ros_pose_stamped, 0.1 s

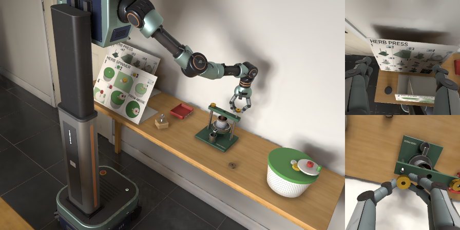R 465 -623 994, 1 0 -100, -31 95 -1, 21, tips 0 -19 145, 12 20 146, -12 18 146. L 442 259 1162, 50 2 -87, 5 -100 0, 126, tips 0 75 145, 12 -74 147, -12 -74 147. Base. Camera -927 -1119 1862, 69 46 -55, 60 -79 10
right_pose: {position: {x: 0.4652, y: -0.6225, z: 0.9940}, orientation: {x: -0.155, y: 0.988, z: -0.002, w: 0.005}}
right_gripper: {position: 0.0207}
right_thumb: {thumb_x: 0.0000, thumb_y: -0.0191, thumb_z: 0.1448}
right_index: {index_x: 0.0115, index_y: 0.0197, index_z: 0.1461}
right_middle: {middle_x: -0.0115, middle_y: 0.0178, middle_z: 0.1464}
left_pose: {position: {x: 0.4423, y: 0.2593, z: 1.1616}, orientation: {x: -0.966, y: -0.022, z: -0.257, w: 0.007}}
left_gripper: {position: 0.1261}
left_thumb: {thumb_x: 0.0000, thumb_y: 0.0751, thumb_z: 0.1454}
left_index: {index_x: 0.0115, index_y: -0.0741, index_z: 0.1465}
left_middle: {middle_x: -0.0115, middle_y: -0.0741, middle_z: 0.1465}
base: {forward: 0.0000, left: 0.0000, turn_left: 0.000}

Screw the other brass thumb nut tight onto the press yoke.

right_pose: {position: {x: 0.4642, y: -0.6238, z: 0.9914}, orientation: {x: -0.156, y: 0.988, z: -0.002, w: 0.004}}
right_gripper: {position: 0.0059}
right_thumb: {thumb_x: 0.0000, thumb_y: -0.0093, thumb_z: 0.1413}
right_index: {index_x: 0.0115, index_y: 0.0118, index_z: 0.1435}
right_middle: {middle_x: -0.0115, middle_y: 0.0089, middle_z: 0.1435}
left_pose: {position: {x: 0.4413, y: 0.2592, z: 1.1621}, orientation: {x: -0.966, y: -0.022, z: -0.257, w: 0.006}}
base: {forward: 0.0001, left: -0.0001, turn_left: 0.000}
